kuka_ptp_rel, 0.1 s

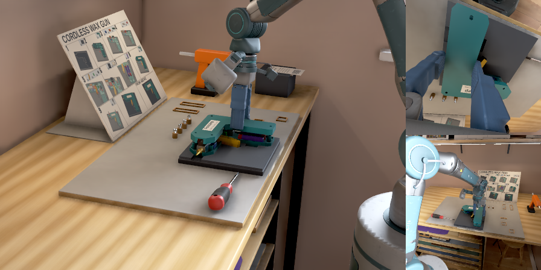R joints 28 22 105 7 55 -30, 485 -216 78, 0 11 -99, 4 99 11, 54. Torso joints 116. Base. Camera 201 1349 628, 22 -91 -35, -97 -25 5

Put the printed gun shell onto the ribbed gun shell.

PTP_REL {A1 -0.01, A2 0.28, A3 0.13, A4 0.04, A5 -0.41, A6 -0.05}
GRIP(45.2)
